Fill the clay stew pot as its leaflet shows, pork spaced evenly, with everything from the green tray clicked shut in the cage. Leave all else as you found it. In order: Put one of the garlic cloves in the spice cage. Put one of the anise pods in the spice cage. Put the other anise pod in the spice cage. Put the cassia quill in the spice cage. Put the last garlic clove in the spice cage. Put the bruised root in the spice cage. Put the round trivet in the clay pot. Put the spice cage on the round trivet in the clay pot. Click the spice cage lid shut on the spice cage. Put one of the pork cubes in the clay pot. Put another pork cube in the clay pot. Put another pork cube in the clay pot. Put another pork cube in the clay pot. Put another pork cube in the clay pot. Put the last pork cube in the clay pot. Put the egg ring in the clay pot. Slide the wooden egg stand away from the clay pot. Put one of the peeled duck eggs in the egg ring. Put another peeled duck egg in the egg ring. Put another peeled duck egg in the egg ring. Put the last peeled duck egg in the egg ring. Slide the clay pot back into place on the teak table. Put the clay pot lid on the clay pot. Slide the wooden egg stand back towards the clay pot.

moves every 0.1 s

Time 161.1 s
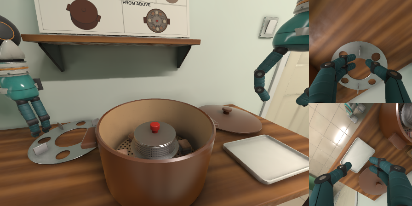C521 R571519313500600500419500559042t500470646i512529647m488529647e627450265 L417549324500600500415500552022t500520645i512481646m488481646e393482254 E486522

R530498505
R515499503
hold
hold
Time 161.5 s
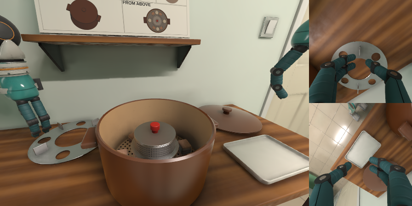C521 R580519314500600500419500559042t500470646i512529647m488529647e630449260 L417549324500600500415500552022t500520645i512481646m488481646e393481254 E486522

R500500500
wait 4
L500499500
hold
hold
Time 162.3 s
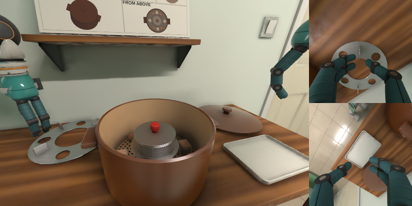C521 R580519314500600500419500559042t500470646i512529647m488529647e630449260 L417549324500600500415500552022t500520645i512481646m488481646e393481254 E486522

hold
L499511495
L497523491500499500500
L497530493
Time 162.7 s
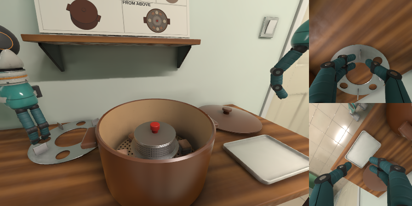C521 R580519314500600500419500559042t500470646i512529647m488529647e630449260 L416555322500600500414500552022t500520645i512481646m488481646e392484253 E486522

L499528498
L501524500
L500517500
L500510500
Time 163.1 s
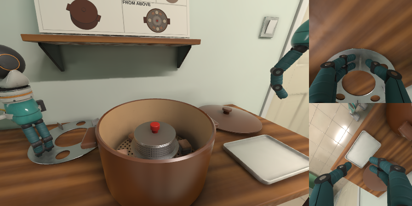C521 R580519314500600500419500559042t500470646i512529647m488529647e630449260 L416564321500600500414500552022t500520645i512481646m488481646e393489253 E486522

hold
hold
L500500500
hold
hold
L500501500
hold
L500502500
hold
Lt500500501
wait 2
Lt500496500i500503500m500503500
Lt500495500i500504500m500504500
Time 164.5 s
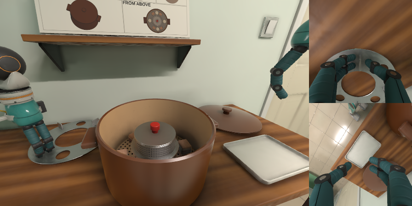C521 R580519314500600500419500559042t500470646i512529647m488529647e630449260 L416565322500600500414500552020t500519646i512481646m488482646e393489253 E486522

L500501500t500495500i500504500m500504500
Lt500495500i500504500m500504500
Lt500495500i500504500m500504500
L501501499t500495500i500504500m500504500
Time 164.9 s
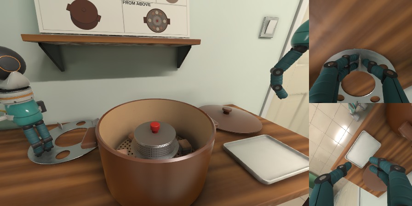C521 R580519314500600500419500559042t500470646i512529647m488529647e630449260 L416565322500600500414500552008t500513646i512487646m488487646e393489253 E486522

Lt500495500i500504500m500504500
Lt500495500i500504500m500504500
Lt500495500i500504500m500504500
Lt500500499i500505500m500500501
L500502500t500493497i500504498m500505498
Lt500481490i500513493m500515493
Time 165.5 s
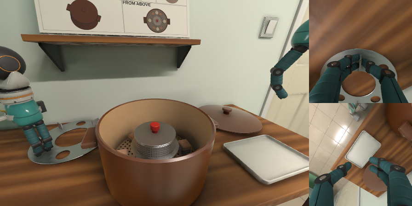C521 R580519314500600500419500559042t500470646i512529647m488529647e630449260 L416565322500600500414500552002t500509646i512491647m488490647e393489253 E486522

Lt500470481i500521488m500523487
Lt500469479i500524487m500525486
hold
Li500524487
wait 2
L500490499
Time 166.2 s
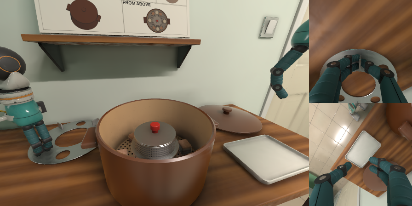C521 R580519314500600500419500559042t500470646i512529647m488529647e630449260 L416565321500600499414500552000t500506644i512492646m488492646e393489253 E486522

L500479499
L500469501
L501465500
L502456499501500500500
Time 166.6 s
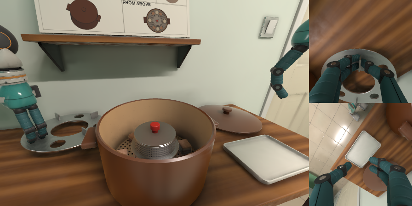C521 R580518314500600500419500559042t500470646i512529647m488529647e630449260 L416551321500600500414500552000t500506644i512492645m488491646e391483253 E486522

L504448498
L510442496501500499500
L518442492501500499500
L529447488
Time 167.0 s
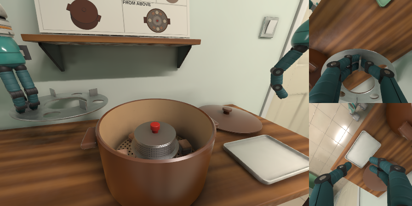C521 R580519314500600500419500559042t500470646i512529647m488529647e630449260 L422527319500600501414499551000t500506644i512492645m488491646e389472252 E486522

L539455484501500499500
L549467481501501499500
L555476479501501499500t500471480m500526485
L558488479501500499500
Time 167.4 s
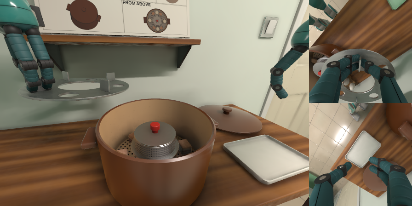C521 R580519314500600500419500559042t500470646i512529647m488529647e630449260 L443514311501600503415499552000t500506644i512492645m488492646e392466255 E486522

L560497479501500499500
L561502480501500498500
L561503482
L557503484501500499500
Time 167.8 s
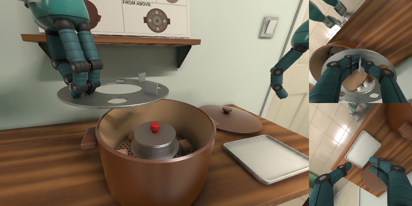C521 R580519314500600500419500559042t500470646i512529647m488529647e630449260 L470515303502600504415500552000t500506644i512492645m488492646e403466263 E486522

L553503486
L543503489501500499500
L533504492
L520507495
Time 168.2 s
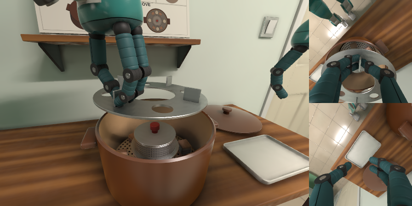C521 R580519314500600500419500559042t500470646i512529647m488529647e630449260 L487516298502600504415499552000t500506644i512492645m488491646e415466270 E486522

L510508497501501499500
L503506499
L501501500501500499500
L500499500
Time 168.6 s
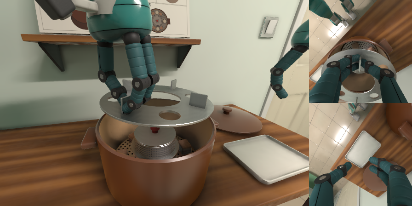C521 R580519314500600500419500559042t500470646i512529647m488529647e630449260 L488518298502600505415500552000t500506644i512492645m488492646e417468270 E486522

L500499500501500499500
L500501500
L500508498501498499500
L500516497501497500500
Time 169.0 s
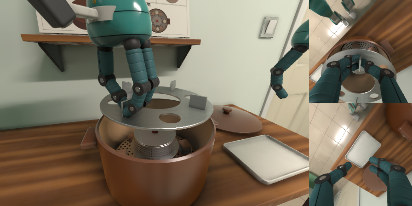C521 R580519314500600500419500559042t500470646i512529647m488529647e630449260 L488521297503600505414500551000t500506644i512492645m488492646e417469270 E486522

L499523498
L500525500
L500526500
L500524500
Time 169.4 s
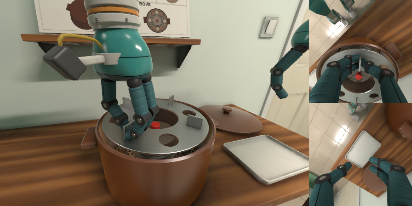C521 R580519314500600500419500559042t500470646i512529647m488529647e630449260 L488532297502600505413499550000t500506644i512492645m488492646e416475270 E486522

L500520500
L501514500
L500507500
hold
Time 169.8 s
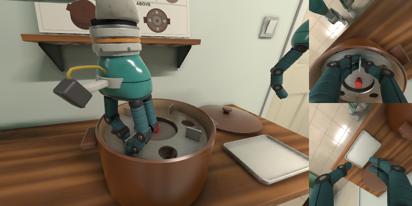C521 R580519314500600500419500559042t500470646i512529647m488529647e630449260 L488537297502600505414499550000t500506644i512492645m488492646e417479270 E486522

hold
hold
L500500500t500471481i500523488m500527484
L500503501
L500505501
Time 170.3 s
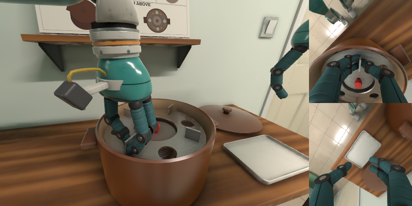C521 R580519314500600500419500559042t500470646i512529647m488529647e630449260 L488538297502600505414499550000t500506645i512492645m488492646e416479269 E486522

L501505500
L501504500
L500504500
L499505500
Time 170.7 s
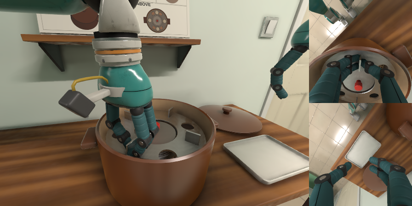C521 R580519314500600500419500559042t500470646i512529647m488529647e630449260 L488541297502600505414499550000t500506645i512492645m488492646e417480269 E486522

L499505499
L500505499
L500507500
L500499500
